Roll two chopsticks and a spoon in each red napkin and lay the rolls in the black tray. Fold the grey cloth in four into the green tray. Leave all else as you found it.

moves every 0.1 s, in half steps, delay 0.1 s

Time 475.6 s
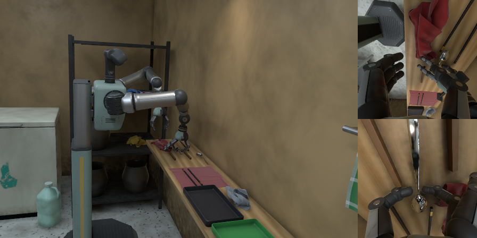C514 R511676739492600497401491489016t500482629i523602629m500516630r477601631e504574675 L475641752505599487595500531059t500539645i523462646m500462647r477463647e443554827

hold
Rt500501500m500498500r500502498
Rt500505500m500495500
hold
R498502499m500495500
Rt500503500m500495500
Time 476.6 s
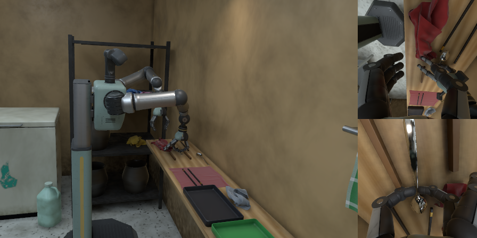C514 R511676739492600497401491489000t500489629i523602629m500507631r477600632e504574675 L475641752505599487595500531059t500539645i523462646m500462647r477463647e443554827

Rt500501499m500497498r500502498
Rt500503498i500495504m500493495r500499500
Rt500504497i500494505m500492494r500496503
Rt500504498i500494505m500492495r500494504
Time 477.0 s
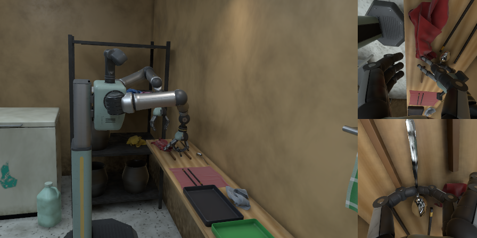C514 R511676739492600497401491489000t500490629i523601630m500506632r477598633e504574675 L475641752505599487595500531059t500539645i523462646m500462647r477463647e443554827

Ri500494505r500495503
Ri500493505r500498502
hold
Ri500493504r500499501
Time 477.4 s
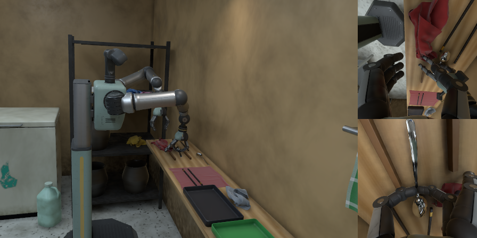C514 R511676739491600497401491489000t500490629i523593637m500506632r477590639e504574675 L475641752505599487595500531059t500539645i523462646m500462647r477463647e443554827

Ri500493504
R498496499i500493504
R498488499i500493504
R498484499i500493504
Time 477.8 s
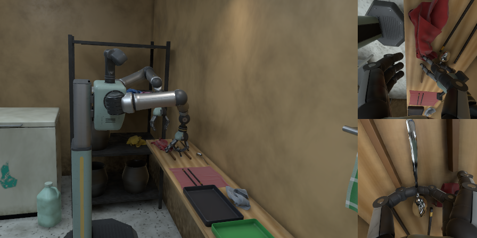C514 R511676739492600497401491489000t500490629i523586641m500506632r477590640e504574675 L475641752505599487595500531059t500539645i523462646m500462647r477463647e443554827

R498480499
R498480499
R499482497
R499482497
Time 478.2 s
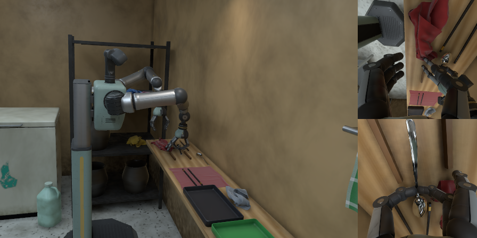C514 R511672739492600497401492489000t500490629i523579645m500506632r477588640e504571674 L475641752505599487595500531059t500539645i523462646m500462647r477463647e443554827

R498484499
R498492499
hold
hold
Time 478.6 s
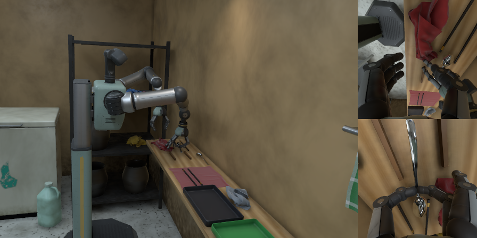C514 R511668739492600497401492489000t500490629i523579645m500506632r477588640e504569674 L475641752505599487595500531059t500539645i523462646m500462647r477463647e443554827

R500492480500496500500
R503486461500494500500e501478465
R505484447502492501500
R506486441502490501500
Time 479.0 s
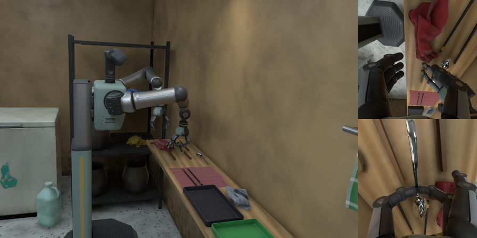C514 R512666734492600497401492486000t500490629i523579645m500506632r477588640e504566667 L475641752505599487595500531059t500539645i523462646m500462647r477463647e443554828

R508492437502492501500
R508498435500494500500
R508502431500494500500
R508502426500494500500
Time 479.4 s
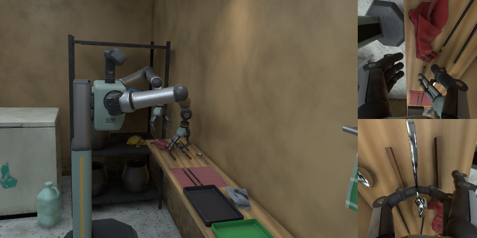C514 R514665720492600498402491480000t500490629i523579645m500506632r477588640e504565653 L475641752505599487595500531059t500539645i523462646m500462647r477463647e443554828

R510500423500494500500
R510500418500494500500e487490434
R511502417500494500500
R513502417500494500500
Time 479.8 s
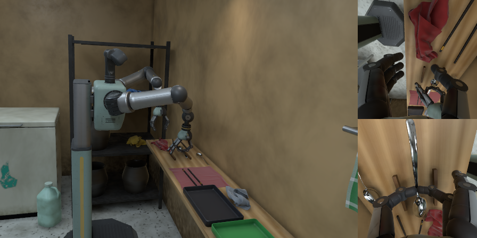C514 R517665702492600497403492476000t500490629i523579645m500506632r477588640e501563638 L475641752505599487595500531059t500539645i523462646m500462647r477463647e443554828

R512502413499496502500
R512502415499496502500
R513502417500496500500
R512502419500496500500e473498441
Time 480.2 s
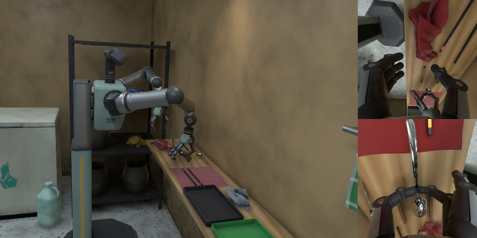C514 R520665686491600497404491473000t500490629i523579645m500506632r477588640e498564626 L475641752505599487595500531059t500539645i523462646m500462647r477463647e443554828

R511504421500496500500e472498447
R511504426
R511504430498498499500
R511502434
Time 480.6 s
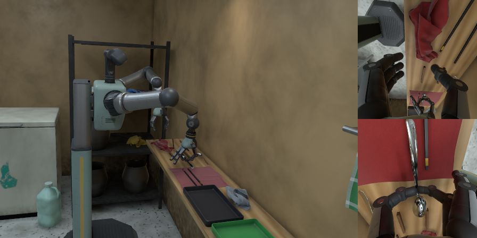C514 R523666668491600498405491470000t500490629i523579645m500506632r477588640e491565613 L475641752505599487595500531059t500539645i523462646m500462647r477463647e443554828

R511502439
R509504443500500500500
R510506447
R510508447e483504479
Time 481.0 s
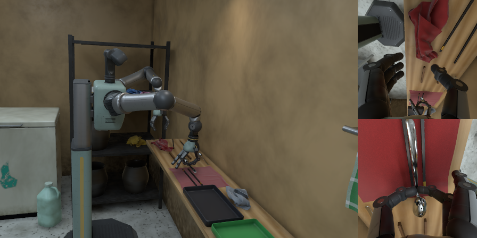C514 R526666652491600497405491469000t500490629i523579645m500506632r477588640e485567604 L476641752505599487595500531059t500539645i523462646m500462647r477463647e443554827

R508510451e484502482
R506512459
R505514471
R503514484
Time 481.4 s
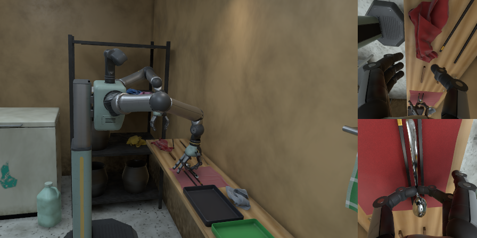C514 R528668643491600497405491469000t500490629i523579645m500506632r477588640e483568600 L475641752505599487595500531059t500539645i523462646m500462647r477463647e443554827

R499516493
R496518498
R497516501
R499512502
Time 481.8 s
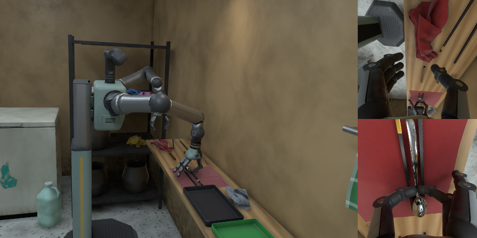C514 R528672640491600497405491469000t500490629i523579645m500506632r477588640e482570600 L476641752505599487595500531059t500539645i523462646m500462647r477463647e443554827

R499508502
hold
hold
hold
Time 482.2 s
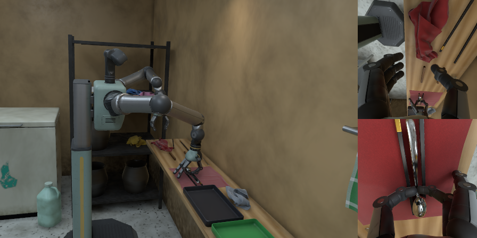C514 R528673641492600497405491469000t500490629i523579645m500506632r477588640e483571600 L476641752505599487595500531059t500539645i523462646m500462647r477463647e443554827

Rt500502499m500496498
Rt500499500m500499500
Rm500501500
hold
Rt500499500m500502500
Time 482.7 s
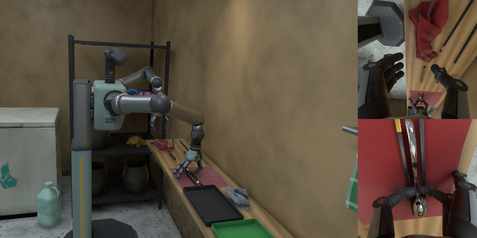C514 R528673641492600497405491469000t500490629i523579645m500507632r477588640e483571600 L476641752505599487595500531059t500539645i523462646m500462647r477463647e443554827

Rt500498500i500502499m500503500
Rt500494500i500511494m500507499r500506495
Rt500493500i500514492m500507499r500505496
Rt500495500i500514492r500511492
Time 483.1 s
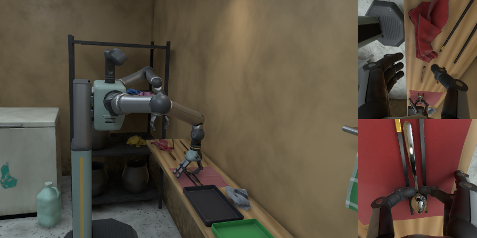C514 R528673641492600497405491469007t500486629i523585642m500511631r477590640e483571600 L476641752505599487595500531059t500539645i523462646m500462647r477463647e443554827

Rt500498500i500512491r500511491
Ri500510492r500509493
Ri500507494r500505496
hold
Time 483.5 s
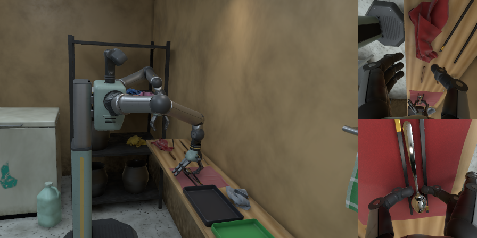C514 R528673641492600497405491469014t500483629i523600631m500515631r477597634e483571600 L476641752505599487595500531059t500539645i523462646m500462647r477463647e443554827

Ri500502498r500504497
Rr500504496
hold
Rr500504496
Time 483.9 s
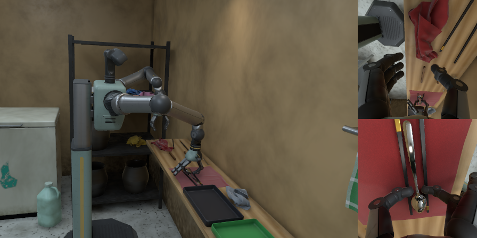C514 R528673641492600497405491469014t500483629i523602629m500515631r477599632e483571600 L476641752505599487595500531059t500539645i523462646m500462647r477463647e443554827

Rr500504496
Rr500504496
hold
hold
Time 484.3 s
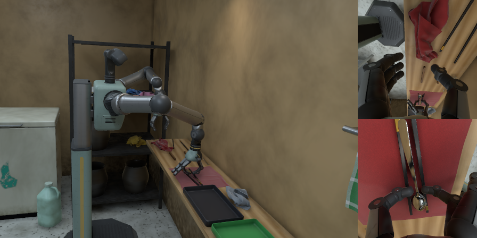C514 R528673641491600497405491469014t500483629i523602629m500515631r477599632e483571600 L476641752505599487595500531059t500539645i523462646m500462647r477463647e443554827

R497494501 L495502511
R497484501 L490502526
R497476501r500504496 L486502540
R497470501 L482500547
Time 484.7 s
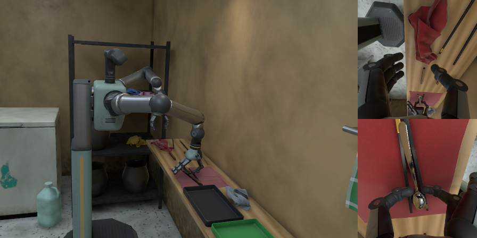C514 R528671641491600497405491469014t500483629i523602629m500515631r477599633e483570600 L474641755505599487595500531059t500539645i523462646m500462647r477463647e441555830

R497464492501498498500 L481502551502500501500e460490528
R496458480502498496500 L481504553507500503500e464472516
R491452463503500493500r500504496 L481506553512500503500e472474509
R487450447502500490500 L480510552514500504500e478472500
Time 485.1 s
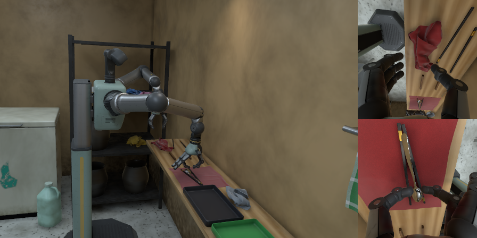C514 R528661636495600499405495469014t500483629i523602629m500515631r477598633e476568594 L470641769503600491595500531059t500539645i523462646m500462647r477463647e431552836

R487452443502500492500 L479510554514500504500e478474500
R486458445501500494500e452496466 L481508553512500503500e479488508
R486466451500500496500r500504496e457482475 L481510553508500502500e474500517
R490480471e476484489 L480510557
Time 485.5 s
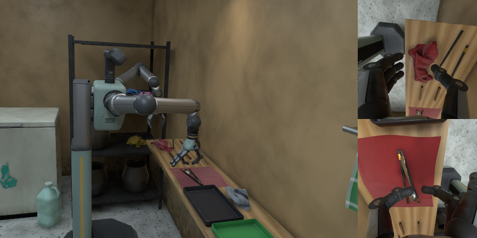C514 R525652625500600500405500469014t500483629i523602629m500515631r477598633e467569587 L467643779500600499595500531059t500539645i523462646m500462647r477463647e427549837

Re496490500 L483508550502500501500
R498500499 L491504529
Rr500504496 L497502507
R498502499
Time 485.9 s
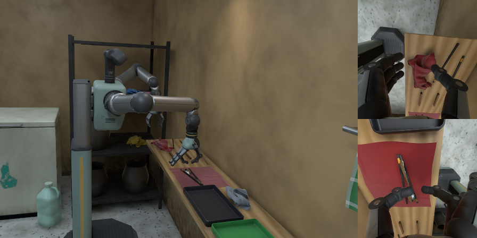C514 R525650622500600500405500469014t500483629i523602629m500515631r477598633e464567585 L464644787500600500595500531059t500539645i523462646m500462647r477463647e420551842

hold
hold
Rr500504496
R497500501
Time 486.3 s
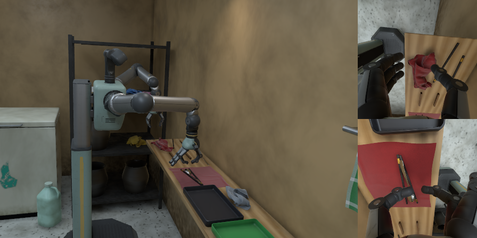C514 R525650622500600500405500469014t500483629i523602629m500515631r477598634e464567585 L464644787500600500595500531059t500539645i523462646m500462647r477463647e421550842

R497500501
hold
hold
Rr500504496
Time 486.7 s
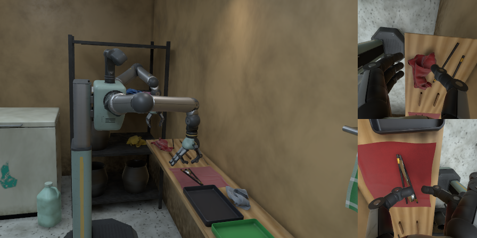C514 R525650622500600500405500469014t500483629i523602629m500515631r477597634e464567585 L464644787500600500595500531059t500539645i523462646m500462647r477463647e421550842

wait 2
Rt500499502i500500501m500501501r500504497
Rt500490510i500494505m500511509r500498501
Rt500470518i500484512m500531517r500492506
Rt500451515i500477515m500549514r500484510
